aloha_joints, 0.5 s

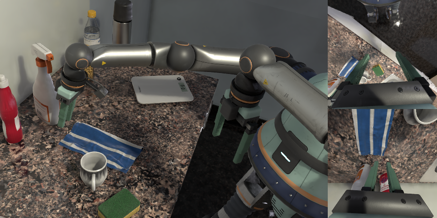R joints 92 23 -78 24 -107 86 -134, 655 -365 1012, 19 -10 -98, 70 71 6, 24. L joints 122 8 -90 91 122 -94 84, 346 -27 1148, 0 0 -100, 0 100 0, 80. Torso joints 364. Camera 777 367 1684, -40 -66 -64, -90 42 13
[2.134, 0.140, -1.577, 1.586, 2.131, -1.632, 1.462, 1.00, 1.607, 0.394, -1.361, 0.416, -1.865, 1.504, -2.344, 0.30, 0.364]

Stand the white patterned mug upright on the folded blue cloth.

[2.134, 0.142, -1.577, 1.587, 2.130, -1.632, 1.462, 1.00, 1.623, 0.415, -1.330, 0.669, -1.788, 1.712, -2.174, 0.39, 0.364]
